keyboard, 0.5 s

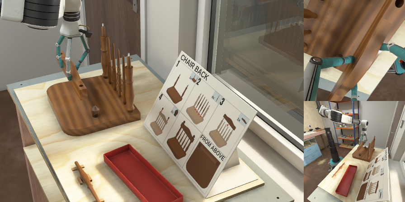R -292 867 1569, -5 100 -2, -91 -6 -40, 69, tips 0 -5 197, 51 29 200, -51 29 200. Base. Camera 1018, 0 54 84, 100 0 0

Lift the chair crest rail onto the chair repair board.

> a24 f42 s2 x15
